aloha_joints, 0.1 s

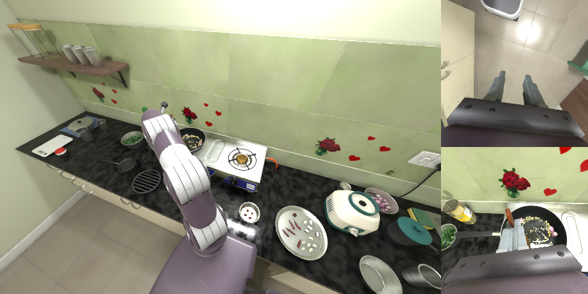R joints 35 25 40 56 -64 37 -93, 485 -630 341, 14 -76 -63, -97 -22 5, 4. L joints 6 11 33 110 0 21 0, 390 221 204, 7 1 -100, -11 99 0, 39. Torso joints 808. Base. Head -69 46. Camera -28 -76 865, 25 -65 -72, -93 -36 0
[0.098, 0.190, 0.577, 1.928, 0.002, 0.372, 0.006, 0.42, 0.605, 0.435, 0.697, 0.971, -1.117, 0.654, -1.624, 0.04, 0.808, 0.000, 0.000, 0.000, -1.199, 0.798]

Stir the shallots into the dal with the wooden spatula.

[0.097, 0.188, 0.577, 1.930, 0.001, 0.373, 0.008, 0.42, 0.639, 0.624, 0.552, 0.844, -1.034, 0.653, -1.749, 0.00, 0.807, 0.000, 0.000, 0.000, -1.196, 0.798]
